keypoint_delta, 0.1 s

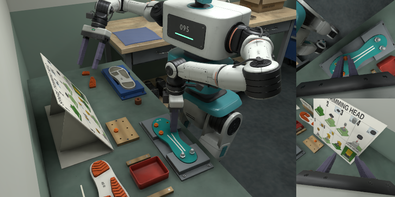R -276 509 1046, -30 82 -49, -85 0 52, 76. L 92 659 787, 0 100 0, -2 0 -100, 16. Base. Camera 702, -1 55 83, 100 1 0

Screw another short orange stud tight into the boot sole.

R500500500 L501500501491500517509500481 B500500500
